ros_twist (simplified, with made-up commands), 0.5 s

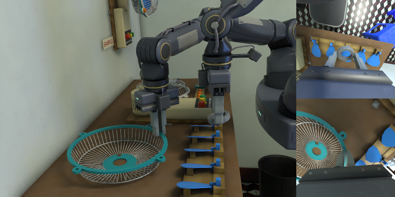R 469 267 60, 0 0 -100, -79 -62 0, 9. L 312 291 121, 0 0 -100, -11 99 0, 54. Base. Camera 311 1009 407, 23 -92 -31, -97 -21 -8

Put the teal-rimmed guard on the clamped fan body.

right_twist: {linear: {x: 0.000, y: -0.009, z: 0.070}, angular: {x: 0.01, y: 0.01, z: -0.13}}
right_gripper: {position: 0.000}
left_twist: {linear: {x: 0.000, y: 0.000, z: 0.000}, angular: {x: 0.00, y: 0.00, z: 0.00}}
left_gripper: {position: 0.048}
cmd_vel: {linear: {x: 0.000, y: 0.000}, angular: {z: 0.000}}
